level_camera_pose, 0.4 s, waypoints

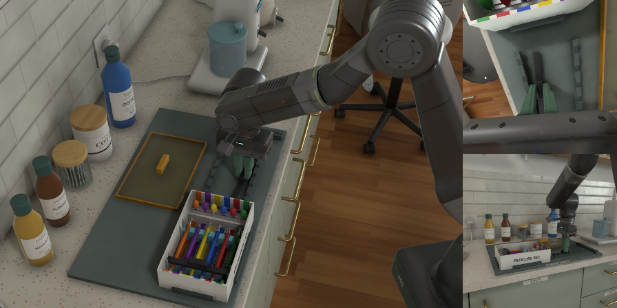R 28 967 926, 0 100 0, -92 0 38, 11. Base. Camera 1007, 0 70 71, 100 0 0
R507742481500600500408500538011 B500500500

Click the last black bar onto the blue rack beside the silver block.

R505726475499600500413499550000
